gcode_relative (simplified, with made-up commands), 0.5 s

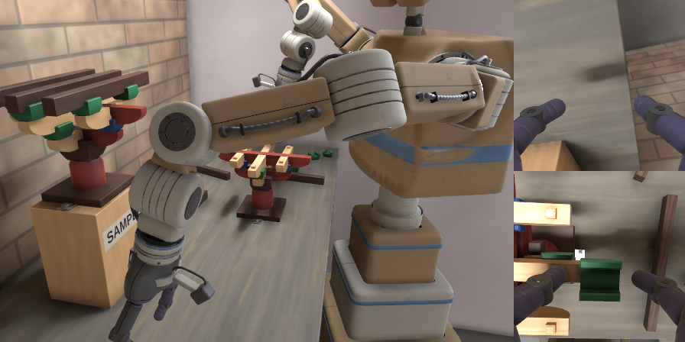R 320 -125 179, 24 -7 -97, -27 -96 0, 56, tips 0 -37 146, 0 36 147. L 543 456 62, 24 -11 -97, 43 90 0, 58, tips 0 38 146, 0 -37 146. Base. Camera 402 909 487, -4 -93 -37, -100 4 1

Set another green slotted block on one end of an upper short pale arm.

T1 G91 G1 X-0.8 Y-1.1 Z18.4 A0.0 B0.0 C0.0 S59.5
T1 M100 (index) 0.0 -1.0 0.1
T2 G91 G1 X0.0 Y0.0 Z0.0 A0.0 B0.0 C0.0 S58.8
